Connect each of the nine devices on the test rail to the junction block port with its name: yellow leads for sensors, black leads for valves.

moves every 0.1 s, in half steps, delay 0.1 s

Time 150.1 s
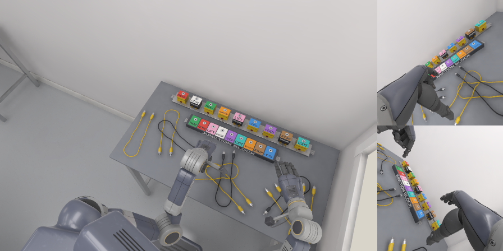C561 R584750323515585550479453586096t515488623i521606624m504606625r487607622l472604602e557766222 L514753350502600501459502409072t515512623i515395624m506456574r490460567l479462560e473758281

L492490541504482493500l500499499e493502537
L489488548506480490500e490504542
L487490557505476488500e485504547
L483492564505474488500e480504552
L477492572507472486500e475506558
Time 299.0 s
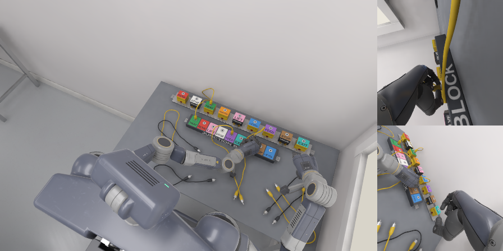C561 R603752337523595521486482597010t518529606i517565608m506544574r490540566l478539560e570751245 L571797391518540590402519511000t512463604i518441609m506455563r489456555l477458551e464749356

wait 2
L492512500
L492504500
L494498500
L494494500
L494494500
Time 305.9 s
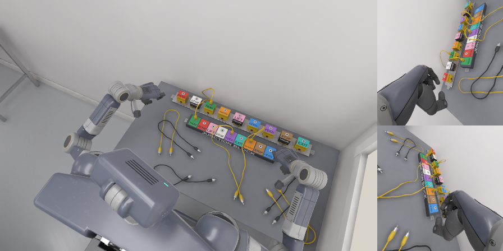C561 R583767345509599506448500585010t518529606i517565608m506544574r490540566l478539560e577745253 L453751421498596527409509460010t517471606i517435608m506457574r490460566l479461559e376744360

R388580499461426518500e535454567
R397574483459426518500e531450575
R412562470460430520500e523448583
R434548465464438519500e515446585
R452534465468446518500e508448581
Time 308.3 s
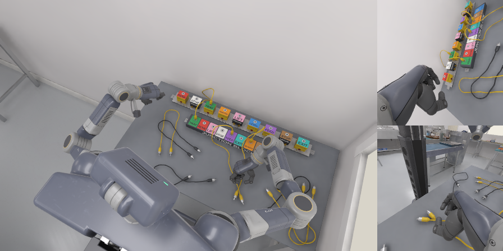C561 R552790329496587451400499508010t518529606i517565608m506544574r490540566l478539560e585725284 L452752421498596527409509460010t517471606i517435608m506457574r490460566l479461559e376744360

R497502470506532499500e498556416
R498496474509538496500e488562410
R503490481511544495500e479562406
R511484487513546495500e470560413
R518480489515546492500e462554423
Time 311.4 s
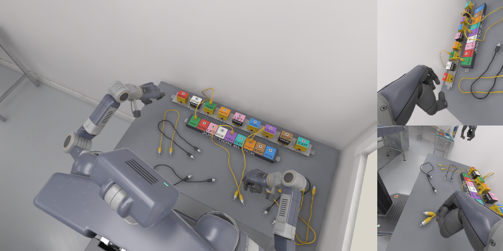C561 R556785323478595477427500569000t521545580i517550625m506544575r490540566l478538560e571751246 L452751421498596527409509460010t517471606i517435608m506457574r490460566l479461559e376744360

R485528481
R477546473500498498500
R474554471
R477548475
R485540483e480512484
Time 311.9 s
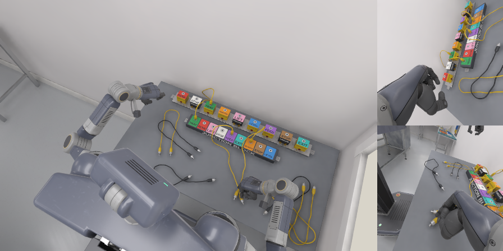C561 R551798317479595477427500568000t521544580i517546624m506544574r490540566l478539560e563757241 L452751421498596527409509460010t517471606i517435608m506457574r490460566l479461559e376744360

R494532493
R500526498
R502524500
R509520502
R520510507
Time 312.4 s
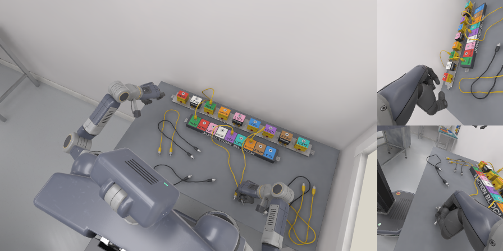C561 R551805317479595477427500568000t521544580i517546624m506544574r490540566l478539560e561759241 L452751421498596527409509460010t517471606i517435608m506457574r490460566l479461559e376744360

R530502513
R534498514
R530490511
R520476505
R509458502
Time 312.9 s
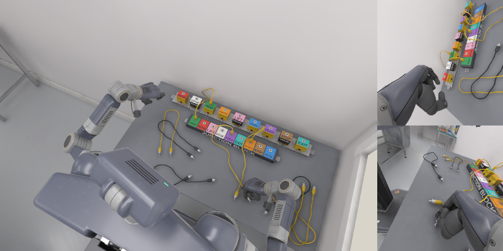C561 R559803320479595477427500568000t521544580i517546624m506544574r490540566l478539560e566756245 L453752421498596527409509460010t517471606i517435608m506457574r490460566l479461559e376744360

R502438500e520478499
R498420499e524472498
R498408499e527470500
R500418498e524472504
R500442498e517478504
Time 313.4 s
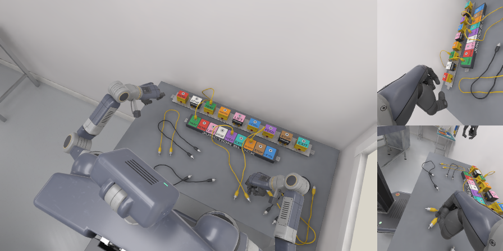C561 R560782320480595477427501568000t521544580i517546624m506544574r490540566l478539560e572749245 L452751421498596527409509460010t517471606i517435608m506457574r490460566l479461559e376744360

R498468499
R498488499
R500496498
hold
hold
hold
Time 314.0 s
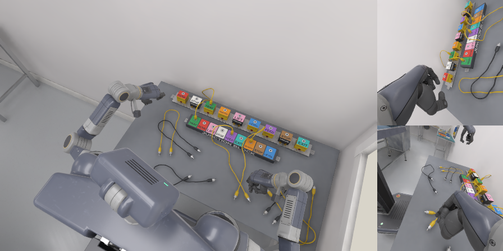C561 R560777320479595477427500568000t521544580i517547624m506544574r490540566l478539560e573747245 L452751421498596527409509460010t517471606i517435608m506457574r490460566l479461559e376744360

Rt500500502i499504501
Rt500499517i498519504
Rt497482538i497539504
Rt495454540i497549500
Rt496450524i500542496l501500500
Rt498463505i501526495
Rt499483498
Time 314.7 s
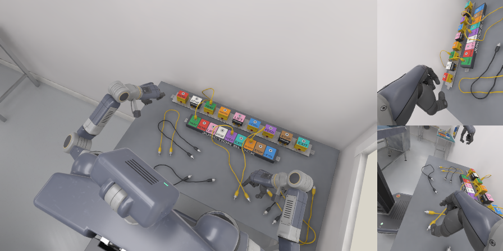C561 R560777320479595477427500568057t516499625i515598626m506544574r490540566l478539560e573747245 L452751421498596527409509460010t517471606i517435608m506457574r490460566l479461559e376744360

hold
hold
R498500499
R494504500500492500500
R486512501497480503500e517484520
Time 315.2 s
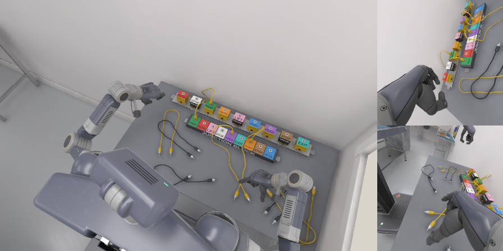C561 R559778320480595476425500566072t515488623i516606624m506544574r490540566l479539560e573748246 L452751421498596527409509460010t517471606i517435608m506457574r490460566l479461559e376744360

R479522505493468504500e532470535
R473528507491458504500e536462553
R472530505489452507500e537454567
R478532503487448507500e536446580
R484530504487446507500e530442594
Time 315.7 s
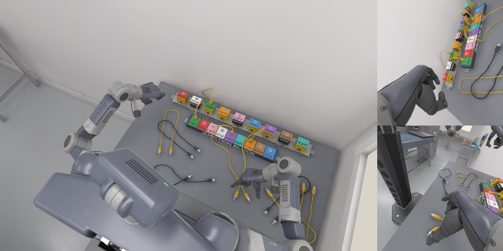C561 R553786322488591460405500531072t515488623i516606624m506544574r490540566l479539560e583736261 L452752421497596527409509460010t517471606i517435608m506457574r490460566l479461559e376744360

R494524508487448505500e521436600
R501518512490454502500e511436600
R509512518492458500500e498440599
R514504523496464499500e490444591
R515498525498472499500e484448578
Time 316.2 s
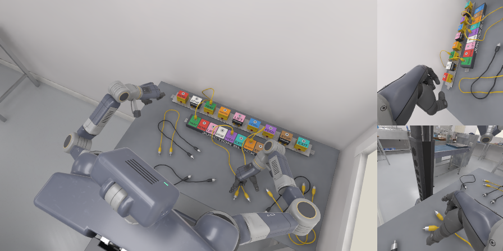C561 R555790326505587450401499488072t515488623i516606624m506544574r490540566l479539560e585719288 L452752421498596527409509460010t517471606i517435608m506457574r490460566l479461559e376744360

R512496524500478498500e482460566
R509494520502484500500e484474545
R507496511502490500500e490486525
R502498501
hold
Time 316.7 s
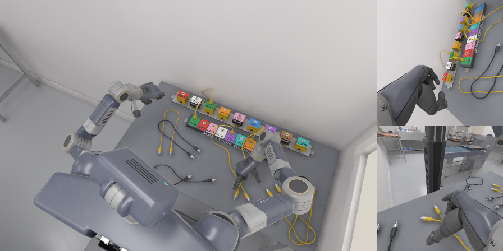C561 R558789331513587452403500474072t515488623i516606624m506544574r490540566l479539560e582712298 L452751421498596527409509460010t517471606i517435608m506457574r490460566l479461559e376744360

hold
Rt500508501i500492502
Rt500511501i500488502
Rt500513501i500488501
Rt500511496i500489494
Rt500511490i500489489
